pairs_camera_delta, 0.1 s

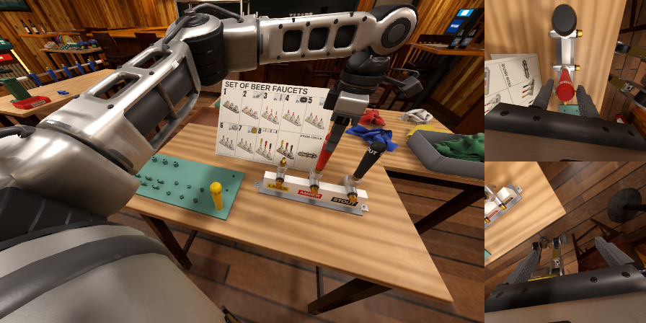R 423 81 120, 0 74 67, 82 38 -42, 110. L 220 -51 395, 0 74 67, -49 59 -64, 44. Base. Head 34 42. Camera 451, 0 -74 -67

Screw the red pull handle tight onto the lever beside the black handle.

R: position x=+0 y=+0 z=+0 | L: position x=+0 y=+0 z=+0 rotation rx=-0.1 ry=+0.1 rz=+0.0 grip=-44 | base forward=+0 left=+0 turn_left=+0.0 | head pan=-0.1 tilt=-0.1
